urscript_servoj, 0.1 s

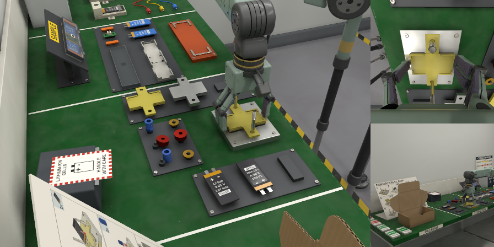R joints 18 102 -85 113 -77 89 -5, 568 288 27, 0 0 -100, 98 20 0, 100. Torso joints 573. Base. Camera 758 946 589, -6 -76 -65, -99 11 -3
servoj([0.3086, 1.7886, -1.4869, 1.9755, -1.3379, 1.5619, -0.0955])
rq_move(42)
set_torso([0.573])
set_base([0.000, 0.000, 0.0000])

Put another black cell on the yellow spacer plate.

servoj([0.3091, 1.7960, -1.4761, 1.9720, -1.3271, 1.5693, -0.0972])
